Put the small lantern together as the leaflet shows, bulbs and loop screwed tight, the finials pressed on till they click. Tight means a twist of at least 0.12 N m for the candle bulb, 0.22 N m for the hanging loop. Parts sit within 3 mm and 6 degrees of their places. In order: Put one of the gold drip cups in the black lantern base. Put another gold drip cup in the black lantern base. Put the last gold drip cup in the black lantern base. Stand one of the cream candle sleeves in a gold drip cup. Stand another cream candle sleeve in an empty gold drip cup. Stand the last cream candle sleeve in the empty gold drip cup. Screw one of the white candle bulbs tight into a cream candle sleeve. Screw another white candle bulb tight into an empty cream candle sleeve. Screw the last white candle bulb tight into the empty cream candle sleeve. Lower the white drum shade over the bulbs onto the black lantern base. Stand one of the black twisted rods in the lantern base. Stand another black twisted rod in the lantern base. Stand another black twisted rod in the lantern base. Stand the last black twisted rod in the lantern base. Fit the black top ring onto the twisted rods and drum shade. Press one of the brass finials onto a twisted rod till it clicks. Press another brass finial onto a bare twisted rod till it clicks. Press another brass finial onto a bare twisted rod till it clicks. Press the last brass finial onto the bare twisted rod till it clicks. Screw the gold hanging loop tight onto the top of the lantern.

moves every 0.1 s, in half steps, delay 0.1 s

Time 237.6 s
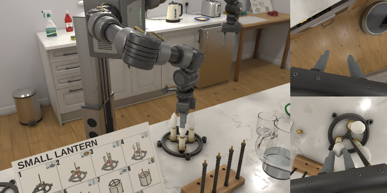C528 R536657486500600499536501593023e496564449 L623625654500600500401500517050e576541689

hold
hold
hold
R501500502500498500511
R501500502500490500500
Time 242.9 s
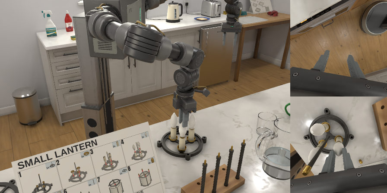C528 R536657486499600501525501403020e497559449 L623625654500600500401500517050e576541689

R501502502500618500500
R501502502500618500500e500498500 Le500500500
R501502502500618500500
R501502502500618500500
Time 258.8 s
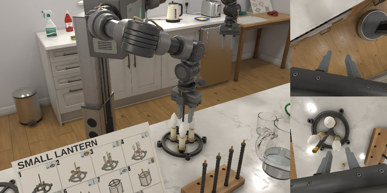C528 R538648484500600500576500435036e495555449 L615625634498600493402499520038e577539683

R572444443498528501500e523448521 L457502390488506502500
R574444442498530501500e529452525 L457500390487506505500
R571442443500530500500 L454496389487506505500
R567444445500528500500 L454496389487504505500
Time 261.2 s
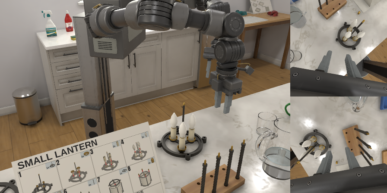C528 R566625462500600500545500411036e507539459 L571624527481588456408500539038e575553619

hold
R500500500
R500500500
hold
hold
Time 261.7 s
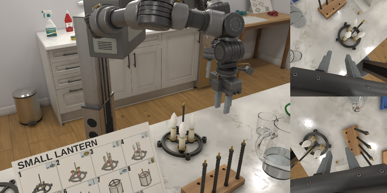C528 R566625462500600500545500411036e507539459 L571624527481588456408500539038e575553619

hold
B499500501
B494500505
B487500511
R497498503 B479500519
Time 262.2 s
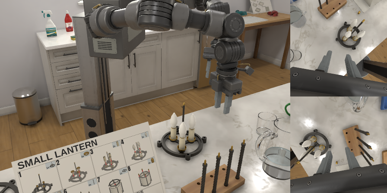C528 R566626463500600500546500411036e506539460 L571624528482588456407500538038e575553620

B471499526
L494496507 B463499532
R496494506 B457499537
R497496503 B451498542
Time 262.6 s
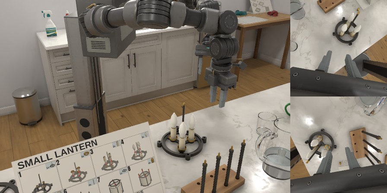C528 R563626475500600500552500415036e505539467 L563624542485588454405500531038e562553632

B444497549
B440497551
R497498503 B435497554
L494496502 B432497557
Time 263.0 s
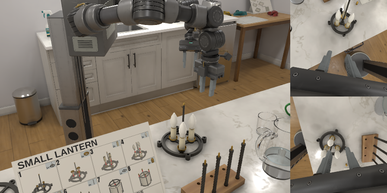C528 R557626498500600500564500423036e501539480 L548624563492588452401500516038e534553651

B428496561
B428496562
B426496563
B426496562
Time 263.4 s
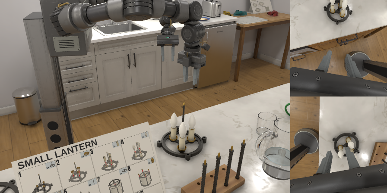C528 R544625525500600500577500436036e492539497 L523624587501588452400500499038e495553671

B426495564
B428495562
B430496558
B435496553
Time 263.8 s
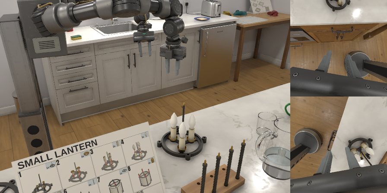C528 R526625549500600500587500451036e481539512 L494624607510588453402500480038e450553684

B439497552
B444497547
B449498542
B456498537
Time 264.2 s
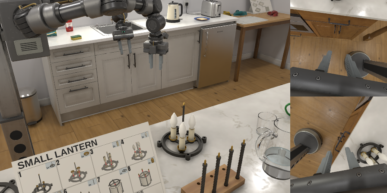C528 R508625566500600500594500465036e468539522 L467624618517588455406500466038e412553688

R502500499 B462498531
R504502499 L504502499 B469499525
B477499518
R505504496 B486499512
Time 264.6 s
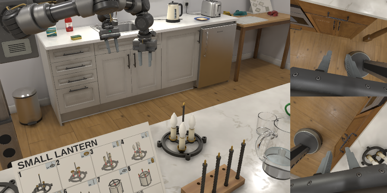C528 R496625574500600500596500473036e460539528 L451623622521588456409500458038e388553687

R506504498 B493499507
B496499504
B494499507
B489499511
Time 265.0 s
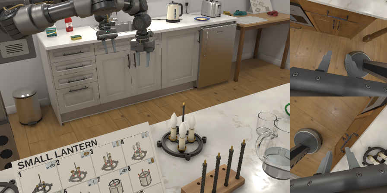C528 R494626574500600500597500475036e457539528 L448624622521588457410500456038e382553686

B483499515
B477499517
B471499520
B466499522
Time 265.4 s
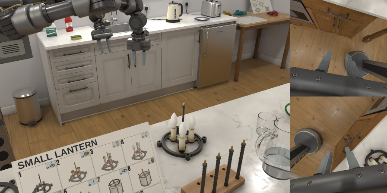C528 R488626580500600500598500480036e454539532 L439624625523588458413500451038e371553685

B461499527
R500500500 B456498531
B452498536
B448498538
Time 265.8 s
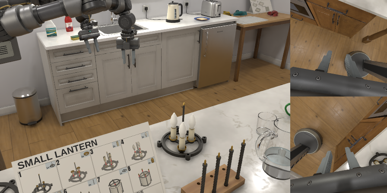C528 R473626586500600500599500489036e444539535 L421624626527588460418500443038e349553681

B443498541
R497498499 L497498499 B439498545
B437497548
B434497551
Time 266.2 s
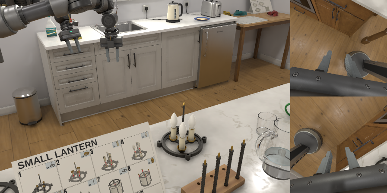C528 R451625592500600500600500502036e430539538 L394624626532588464426500433038e317553670

B431497553
B429497554
B426496558
B425496559
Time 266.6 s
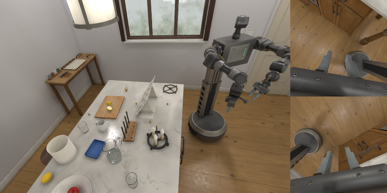C539 R649723460500600500449500414036e613636507 L707721491453588492482500598038e785650533

L500498504 B425496558
B423496558
R498500499 B424496559
B425496559
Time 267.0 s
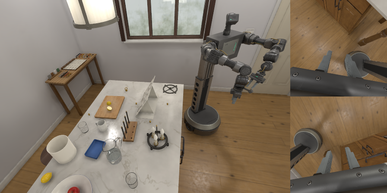C539 R668723484500600500465500406036e625636523 L720721525455588483465500594038e790650579

B424496560
B425496559
B427496557
B428496556
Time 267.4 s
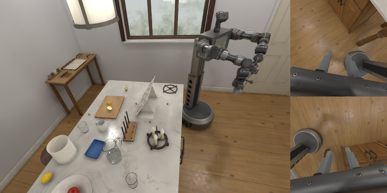C539 R683723510500600500482500402036e633636540 L727721559458588475449500586038e786650625

B431496554
B433496552
B436497549
B439497545
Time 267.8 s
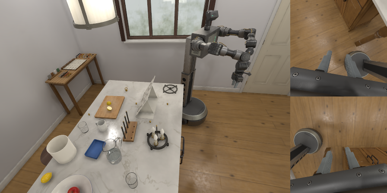C539 R693723535500600500499500400036e639636558 L728721591463588469436500577038e775650666

B444497543
B447498540
R501502498 L499500497 B451498535
R499502497 B456498532
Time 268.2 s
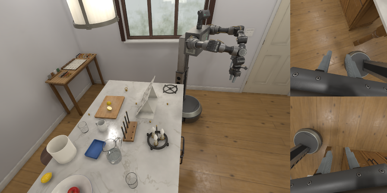C539 R697723557500600500511500401036e641636573 L724721617467588464427500568038e762650698

L499500497 B462499529
B466499524
B471499520
R501502498 B476499516
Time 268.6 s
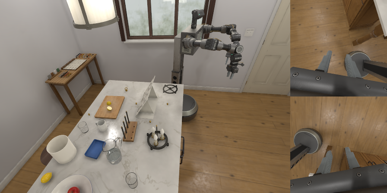C539 R698723572500600500520500402036e641636583 L720721634471588462421500561038e749650720

R499502497 L501502498 B481500511
L499500497 B488500507
B494500505
B497500504
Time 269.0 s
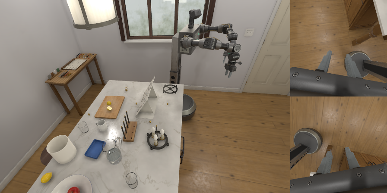C539 R696723578500600500523500403036e639636588 L717721640472588461419500559038e742650728

B495500504
B490500506
B483500507
B477500507
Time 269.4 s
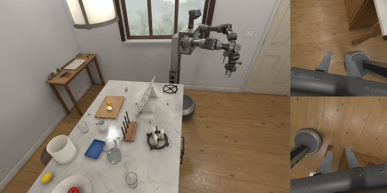C539 R697724579500600500525500403036e638636589 L717722642472588461418500557038e740650731

B471500506
B465500507
B459500509
B454500512
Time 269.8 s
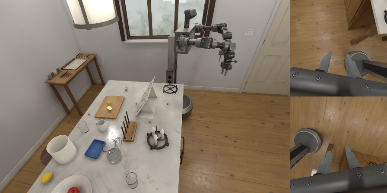C539 R689723588500600500527500404036e632636596 L707721652473588460417500555038e730650740

B449499515
B445499517
B441499518
B437499518
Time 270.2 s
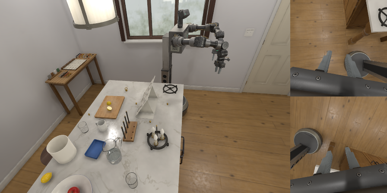C539 R677723602500600500532500405036e620636606 L692721666475588459414500551038e711650755

B434499520
R500500500 L498500499 B430499520
B428499522
B426498523
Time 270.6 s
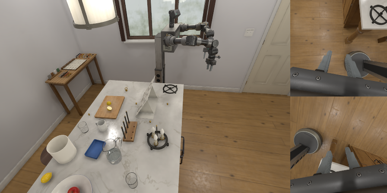C539 R660723618500600500537500407036e603636619 L671721683478588457411500546038e686650773

L498498504 B425498523
R499498502 B424499522
B423499522
B425498524
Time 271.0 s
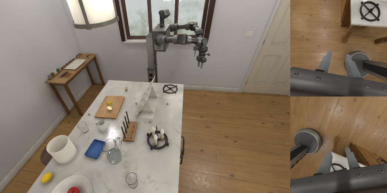C539 R639723637500600500543500410036e583636633 L646721702481588456408500540038e655650792

B426498524
B427498521
B428499520
B431499520
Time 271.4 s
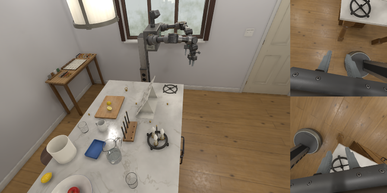C539 R618723653500600500549500413036e562636646 L620721719484588455406500534038e623650809

B433499521
B436499521
B440499519
R501500498 B444499517
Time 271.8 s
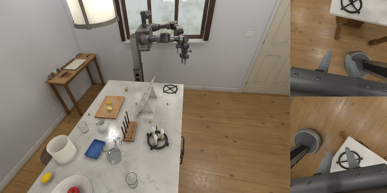C539 R598723666500600500554500416036e542636656 L596721732487588454404500528038e594650823

B448499515
B453499514
B458499513
R502502501 B463499511
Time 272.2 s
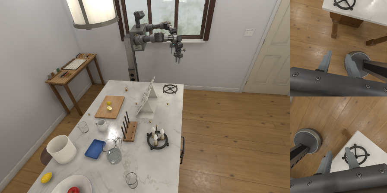C539 R583723675500600500558500419036e526636663 L578721741489588453403500524038e570650832

B469499508
B475500506
L503502499 B481500504
R504502497 B487500504
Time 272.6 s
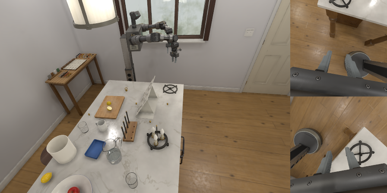C539 R573723680500600500560500420036e517636667 L567721746490588453402500521038e556650837

B493500503
hold
hold
hold
